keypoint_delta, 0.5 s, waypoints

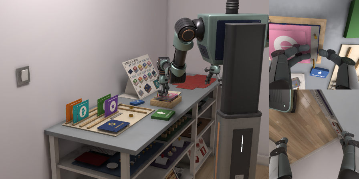R 566 624 2399, 4 100 1, -45 1 89, 126, tips 0 -82 142, 12 80 144, -12 80 143. L 192 668 2279, 0 100 -2, -47 -2 -88, 19, tips 0 19 130, 12 -19 132, -12 -15 129. Base. Camera 741, 0 26 96, 100 0 0

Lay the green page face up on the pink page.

R500500500t500500500i500500500m500500500 L462452501507500494494500509t500502500i500499499m500495501
